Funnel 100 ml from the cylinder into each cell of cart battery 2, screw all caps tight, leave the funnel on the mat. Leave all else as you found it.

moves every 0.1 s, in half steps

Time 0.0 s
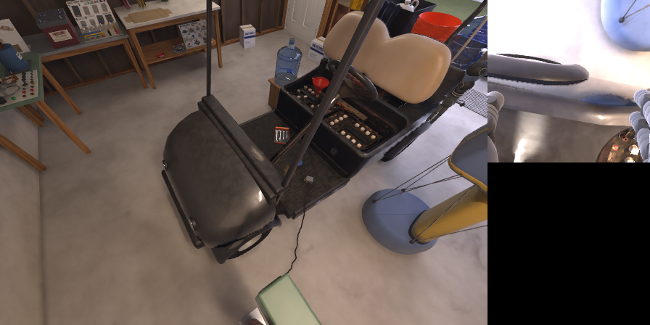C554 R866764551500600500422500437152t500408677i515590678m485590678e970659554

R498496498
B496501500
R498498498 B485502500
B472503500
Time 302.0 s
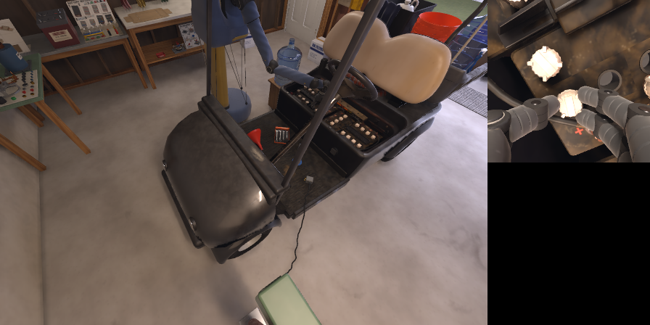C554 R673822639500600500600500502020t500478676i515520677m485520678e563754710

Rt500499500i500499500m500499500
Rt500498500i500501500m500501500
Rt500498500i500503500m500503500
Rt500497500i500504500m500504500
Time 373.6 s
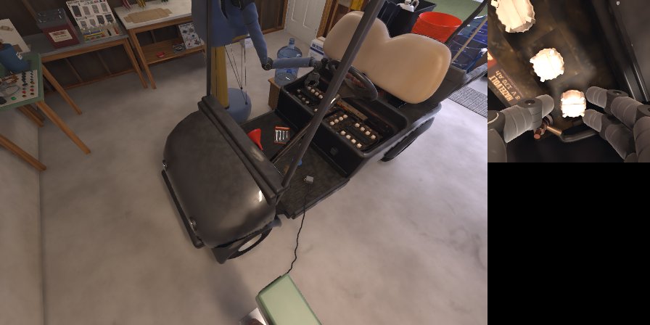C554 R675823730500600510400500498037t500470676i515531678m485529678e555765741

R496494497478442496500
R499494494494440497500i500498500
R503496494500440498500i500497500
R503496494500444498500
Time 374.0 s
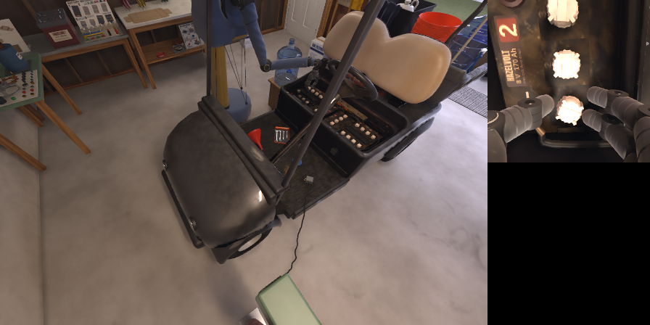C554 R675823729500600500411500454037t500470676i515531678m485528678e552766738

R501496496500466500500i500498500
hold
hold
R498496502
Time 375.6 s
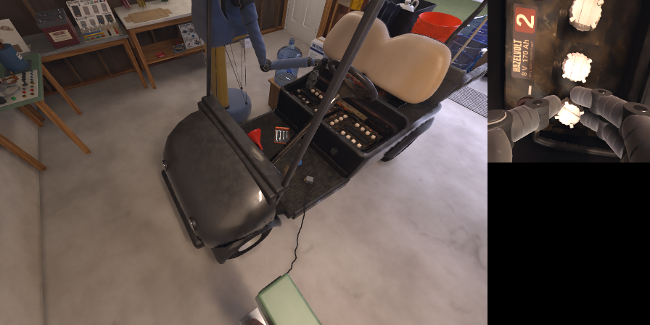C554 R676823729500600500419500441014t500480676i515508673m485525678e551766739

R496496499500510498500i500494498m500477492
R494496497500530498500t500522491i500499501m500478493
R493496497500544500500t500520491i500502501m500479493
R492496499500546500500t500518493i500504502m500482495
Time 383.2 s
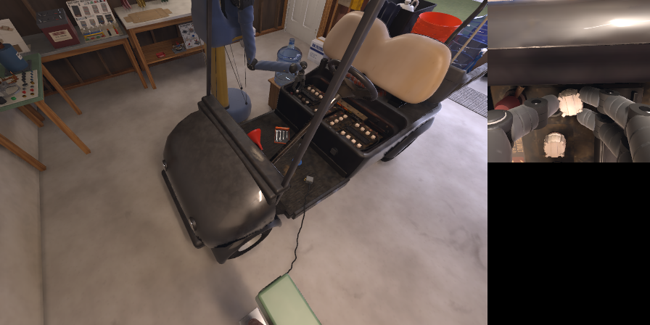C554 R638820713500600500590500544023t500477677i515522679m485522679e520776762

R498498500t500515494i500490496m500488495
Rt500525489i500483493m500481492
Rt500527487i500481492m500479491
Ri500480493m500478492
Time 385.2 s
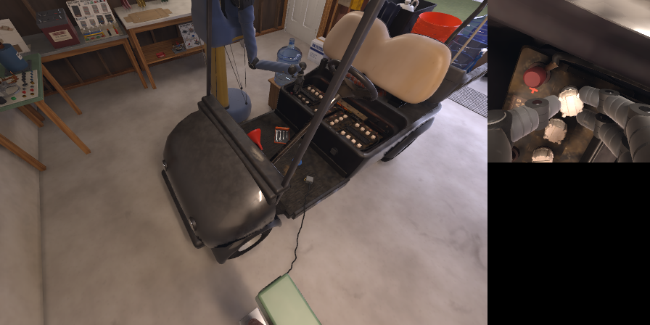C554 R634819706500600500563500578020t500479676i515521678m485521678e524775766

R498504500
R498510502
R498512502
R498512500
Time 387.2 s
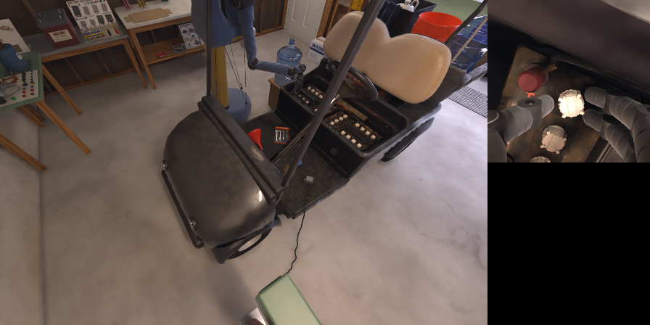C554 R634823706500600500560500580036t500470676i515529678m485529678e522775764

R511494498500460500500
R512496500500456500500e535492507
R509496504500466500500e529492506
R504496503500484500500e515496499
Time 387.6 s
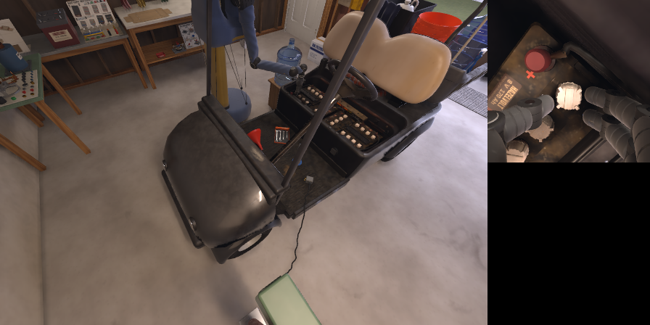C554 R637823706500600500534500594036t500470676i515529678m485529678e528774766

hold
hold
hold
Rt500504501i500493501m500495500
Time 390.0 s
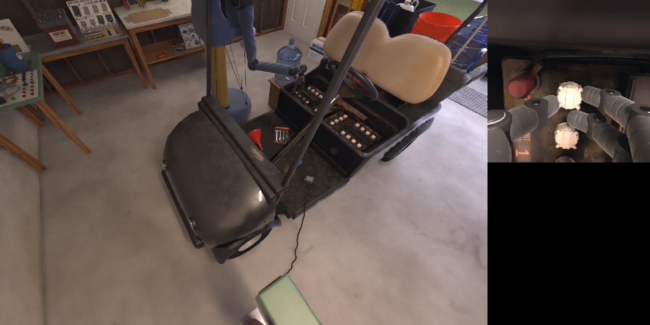C554 R636823705500600500585500552016t500478676i515523679m485510673e522775760

Rt500508497i500491497
Rt500501500i500499500m500499500
Rt500499500i500501500m500501500
Rt500498500i500503500m500502500
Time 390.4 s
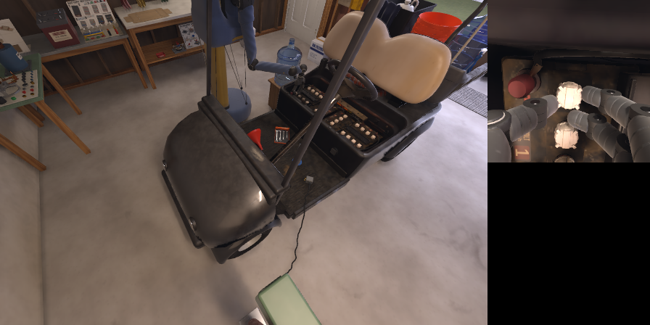C554 R636823705500600500585500552019t500476677i515524679m485510674e522775760

Rt500497500i500504500m500504500
Rt500495500i500505500m500511502
Rt500494499i500503499m500513503
Rt500497499m500513503
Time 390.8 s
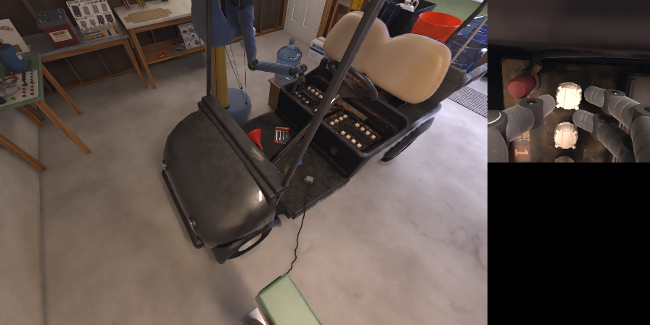C554 R636823705500600500585500552030t500471677i515529679m485519675e522775760

Rt500499500m500509503
hold
R500498500500486500500m500503501
R502498502500462500500
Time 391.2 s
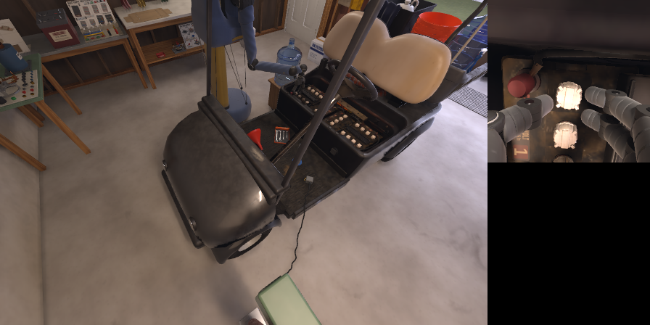C554 R636823705500600500583500556036t500469677i515529678m485527678e522775760

R503496505500446498500
R503496505500442498500
R501496504498440500500
R499496506500440500500
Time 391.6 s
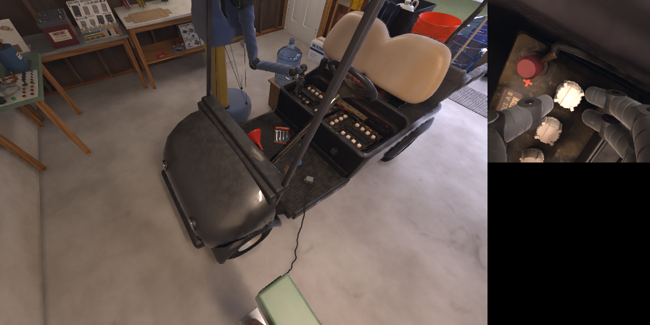C554 R637823706500600500551500586036t500470677i515529678m485528678e526774764

R499498506500454500500
R499498504500480500500
hold
R498496500
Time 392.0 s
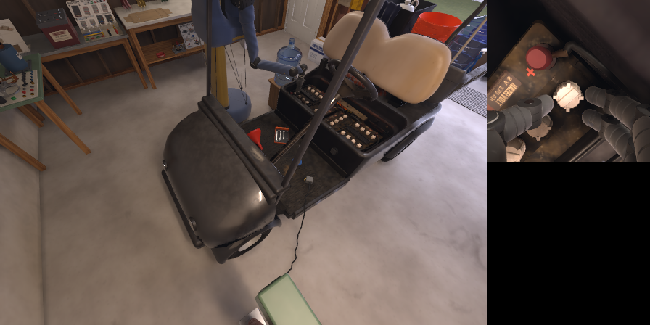C554 R637823706500600500532500595036t500470677i515529678m485528678e528774766

hold
Rt500505500i500492500m500495500
Ri500490500
Rt500505500i500496500m500495500
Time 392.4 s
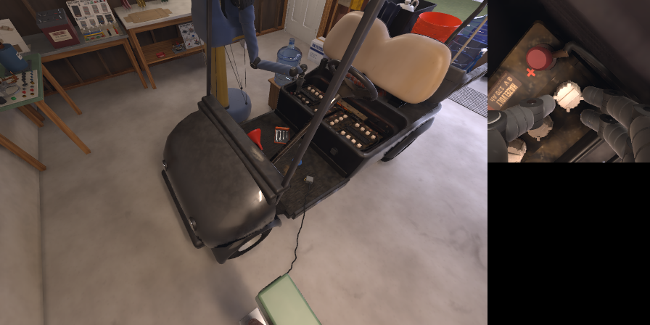C554 R637823706500600500533500595029t500473677i515524678m485525678e528774766

Rt500505500m500495500
Rt500501500i500501500m500495500
Rt500509497i500491498m500494498
Rt500517493i500484495m500489496
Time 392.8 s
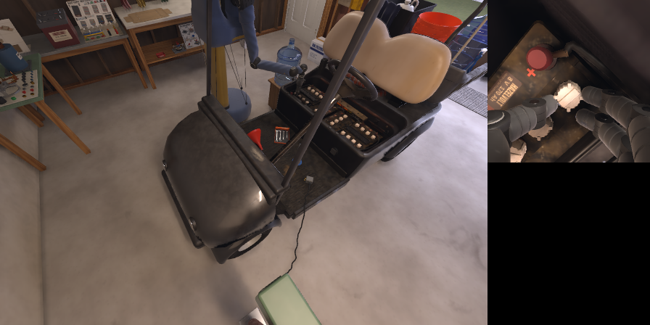C554 R637823706500600500533500594024t500475677i515524678m485519678e528774766

Rt500512495i500488496m500494497
Rt500512496i500487497m500496499
Rt500513495i500485495m500498499
R498496500500514500500t500512496i500486496m500499500
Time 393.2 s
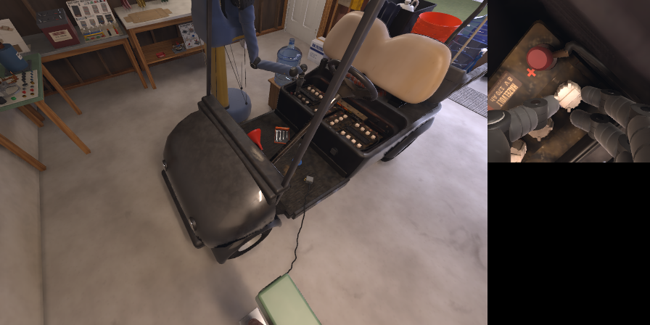C554 R637823706500600501533499594018t500477676i515523678m485513675e528774766

R498496498500538500500t500515495i500484495m500497499
R496496497498554500500t500517493i500482494m500496498
R494496497498560500500t500514495i500485495m500499500
R496496497500560500500t500516494i500483495m500499500
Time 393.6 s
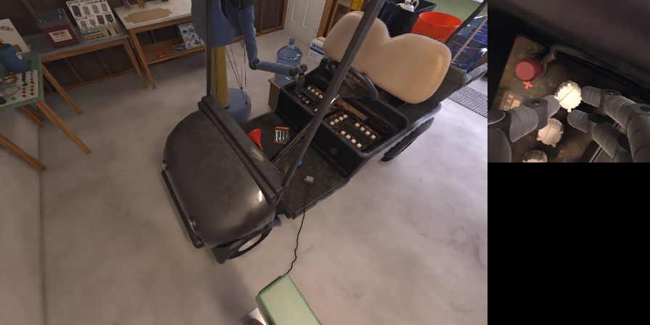C554 R637823705500600500564500576016t500477676i515523678m485510674e524775762

R494496497500560500500t500518493i500482494m500498500
R496496499500548500500t500519492i500481493m500496498
Rt500520491i500479492m500496498
Rt500519492i500480493m500498499
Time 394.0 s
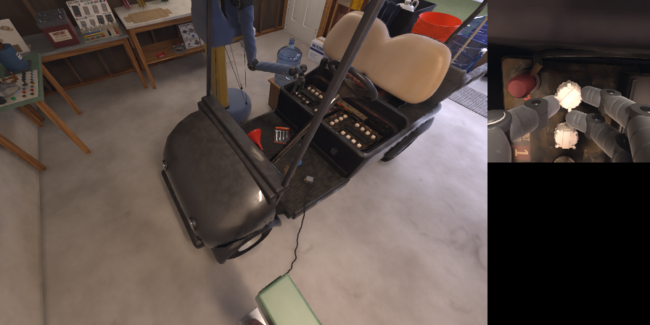C554 R636823705500600501585500552015t500478676i515523678m485507673e522775760

R500496502498502500500i500481493m500501500
Rt500518493m500501501
hold
Rt500509497i500490497
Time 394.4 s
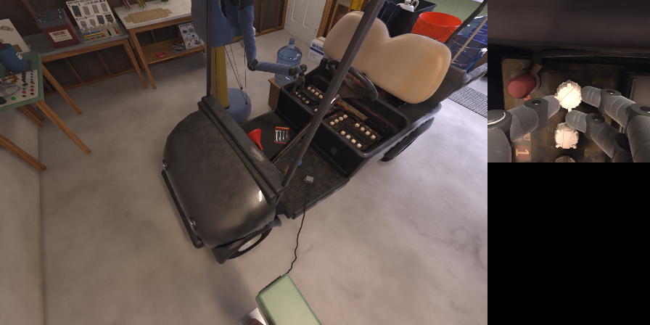C554 R636823705500600500586500552015t500478676i515523678m485508673e521775759

Rt500501500i500499500m500499499
Rt500499500i500501500m500501499
Rt500498500i500503500m500502500
Rt500497499i500504500m500504500
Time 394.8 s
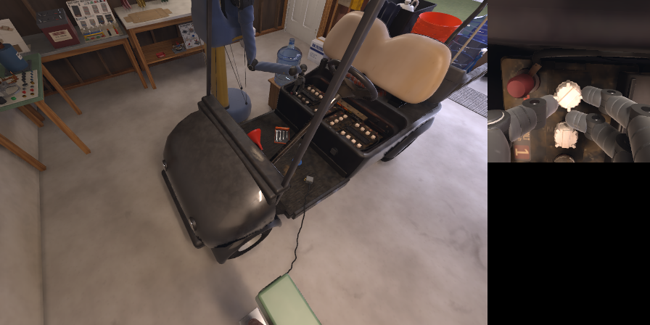C554 R636823705500600500586500552019t500475677i515525678m485508672e521775759

Rt500495500i500506500m500512503
Rt500494500i500503500m500515504
Rt500495500m500515504
Rt500499500m500510503
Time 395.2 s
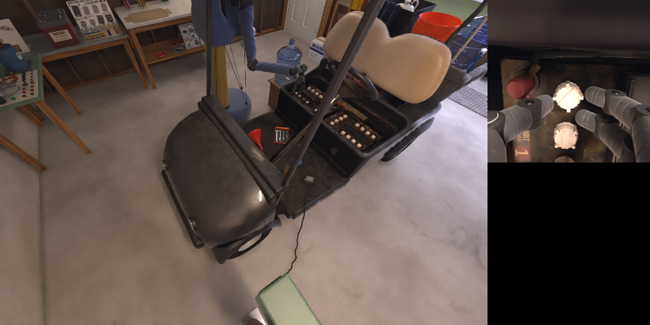C554 R636823705500600500586500551034t500469676i515529678m485522676e521776759

Rm500506502
R500496500500482500500e516498511
R502496502500450500500m500502500
R503496507500430500500
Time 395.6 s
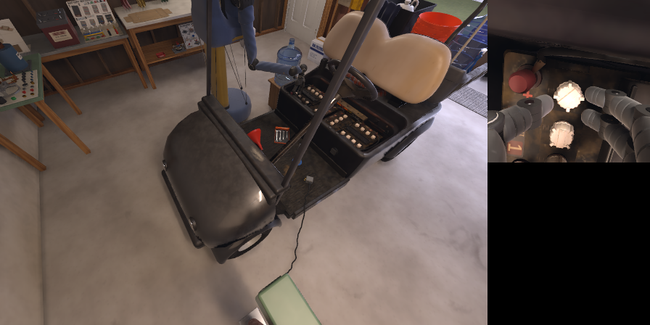C554 R636823705500600500575500566036t500470676i515529678m485527678e524775761

R503496507500424500500m500501500
R501496504500442500500
R502496502500474500500
hold
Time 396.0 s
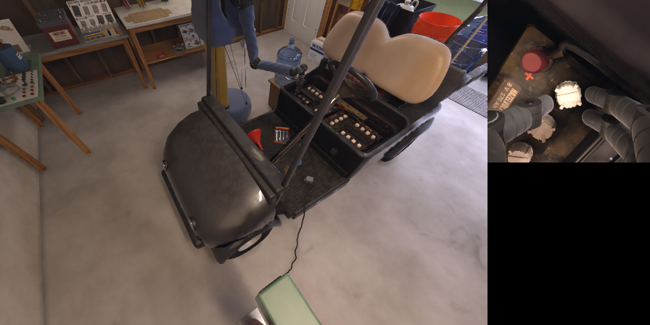C554 R637823706500600500542500591036t500470676i515529678m485528678e527774765

hold
hold
R498496502t500508500i500494500m500495500
Rt500510500
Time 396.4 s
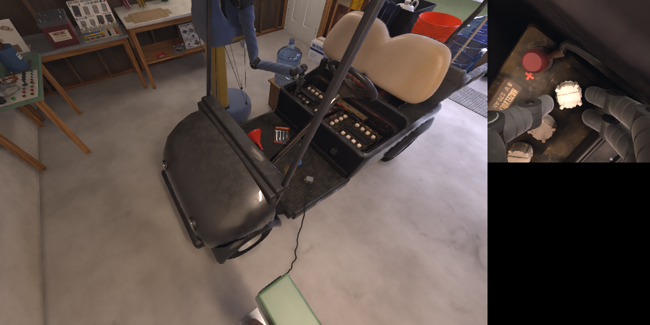C554 R637823706500600500542500591034t500471676i515528678m485528678e527774765

Rt500505500i500494500
Rt500499500i500494500m500495500
Ri500499499m500495500
Rt500506498i500496498m500498499
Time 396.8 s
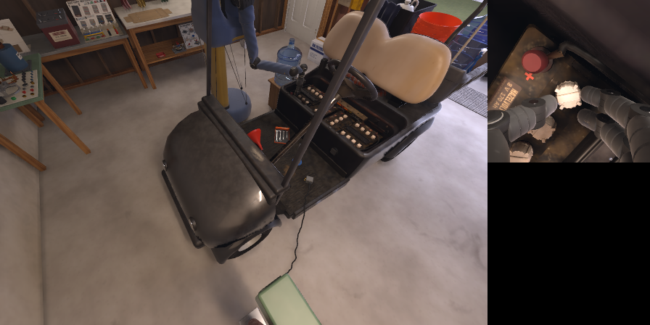C554 R637822706500600500542500591026t500474677i515523679m485521678e527774765

Rt500517494i500489496m500492497
Rt500526490i500481494m500485494
Rt500527488i500478492m500484493
Ri500477491m500488495
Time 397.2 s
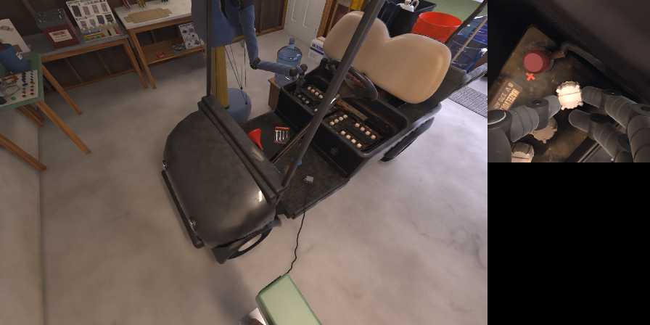C554 R637823706500600500543500590015t500479676i515524678m485508673e527774764

R498496502500514500500t500524489i500476491m500495498
R498496500500540500500t500522491i500477492m500500501
R496496499500556500500t500520492i500478493m500503502
R496496499500562498500t500518493i500481494m500504502
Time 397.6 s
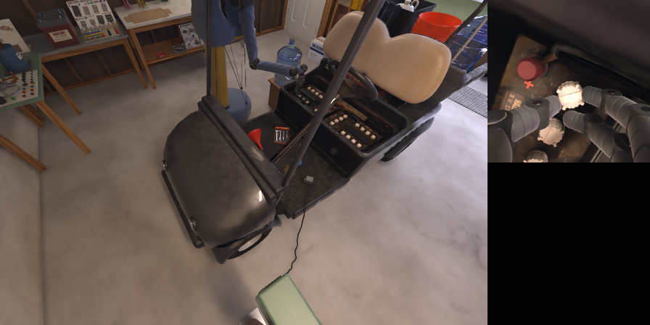C554 R636823705499600500564500577012t500479676i515524678m485505672e525775763

R498496502500550498500t500517493i500482494m500504502
R497496504498524500500t500515494i500483495m500504502
R499496506498508500500t500514495i500484495
R499496506500504500500t500513495i500485495m500503501
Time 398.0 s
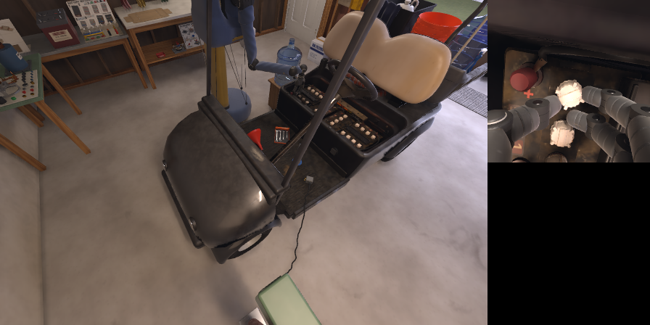C554 R636823704500600500579500561015t500479676i515524678m485509674e523775761

hold
Rt500506498i500492498m500501500
R499494506t500501500i500499500m500499500
Rt500499500i500501500m500500499
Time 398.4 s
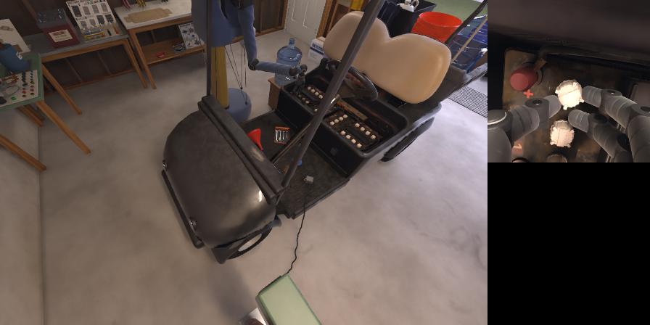C554 R636823705500600500579500561017t500478676i515524679m485511674e523775761

R497494506t500498500i500503500m500502500
R497492504t500497499i500504499m500504500
Rt500493499i500507499m500513502
R500492502t500483499i500514499m500523503
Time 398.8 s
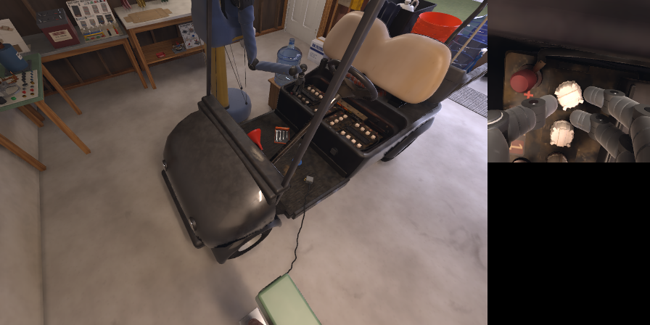C554 R636822705500600500580500560025t500474676i515528678m485515674e523775761

Rt500476500i500521500m500530503
R500486500t500479500i500519500m500528502
R500472500i500512500m500519501
R501450496496500497500
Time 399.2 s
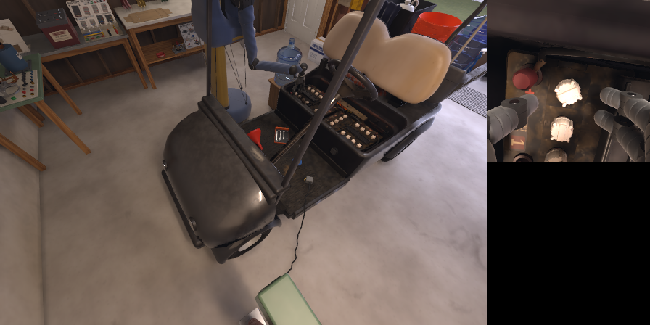C554 R636819705500600500580500560075t500450676i515549678m485546678e524775762

R503426486493500493500
R509408473488500486500
R513402464484500479500
R517408452479500474500
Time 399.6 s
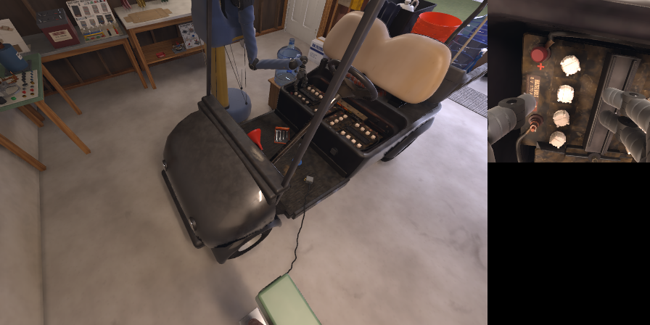C554 R639800699511599491580496560079t500448676i515550678m485550678e524775761

R519418443475500471500
R519438445477500471500e453506414
R515462452481500474500e450502409
R514478458484500477500e440496389
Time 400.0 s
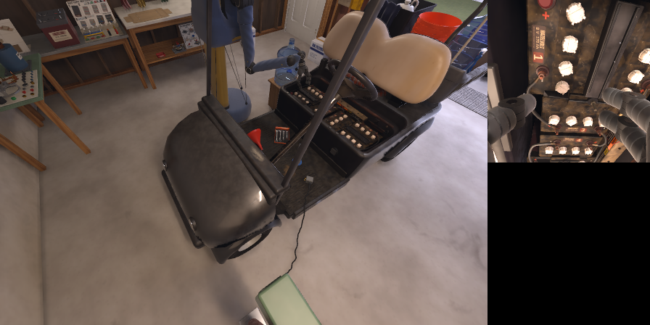C554 R644787687530592474579491561079t500448676i515550678m485550678e514776742

R512482459486498479500
R509482463485498481500
R508484467487498481500
R504490478494498487500
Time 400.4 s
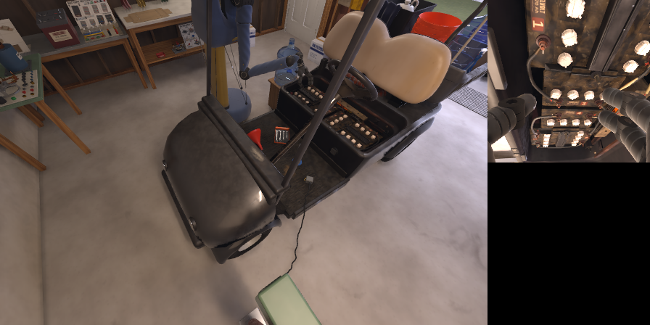C554 R647783679542583464577488562079t500448676i515550678m485550678e499770708

R501496494499498494500
hold
hold
hold
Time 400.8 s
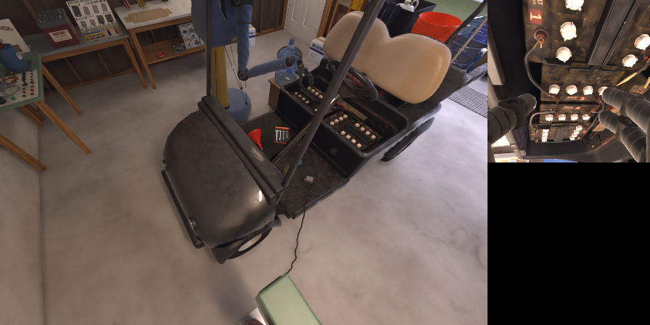C554 R647783678545582464576486563079t500448676i515550678m485550678e497769704

hold
hold
hold
hold
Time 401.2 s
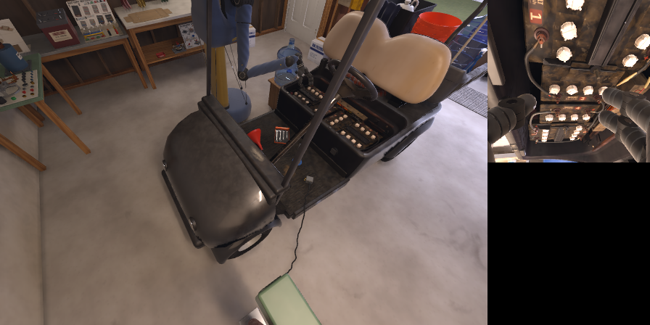C554 R647783678545582464576486563079t500448676i515550678m485550678e497769705

hold
hold
hold
hold
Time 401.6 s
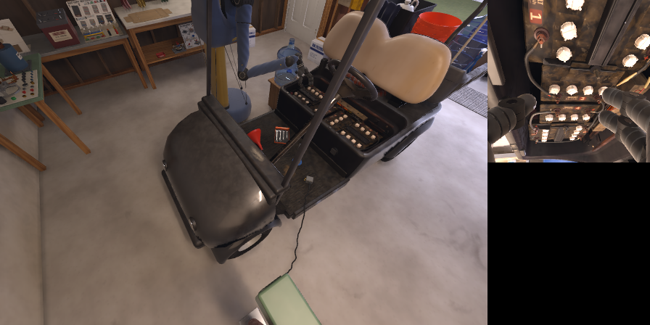C554 R647783678545582464576486563079t500448676i515550678m485550678e497769705

hold
hold
hold
hold
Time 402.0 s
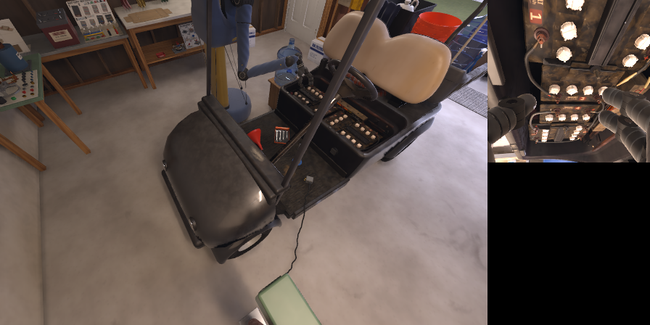C554 R647783678545582464576486563079t500448676i515550678m485550678e497769705

hold
hold
hold
hold
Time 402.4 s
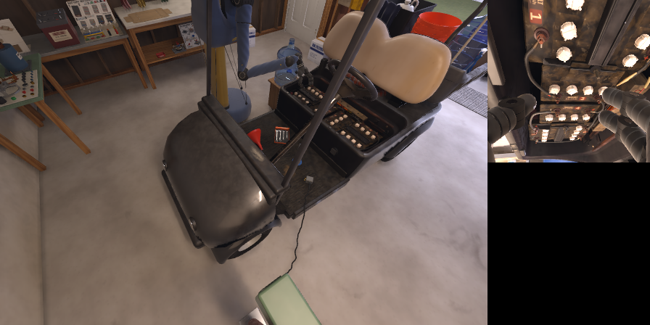C554 R647783678545582464576486563079t500448676i515550678m485550678e497769705

done
